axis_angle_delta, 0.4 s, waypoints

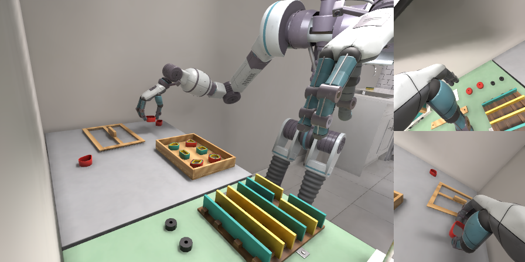R 479 -573 89, 0 -1 -100, 97 -25 0, 41, tips 22 27 153, 34 89 154, 9 89 154. L 598 279 333, 0 0 -100, -100 0 0, 119, tips 22 14 152, 30 -130 154, 6 -130 154. Base. Camera 991 404 416, -61 -72 -34, -78 63 7

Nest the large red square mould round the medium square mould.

right position: -1.5 9.5 0.0; rotation: 0.03 0.00 1.00 26.6; gripper: 2.6; thumb: 0.0 0.9 -0.2; index: 0.0 -0.4 -0.1; middle: 0.0 -0.5 -0.1
left position: 0.0 0.0 0.0
base: 0.0 0.0 0.0
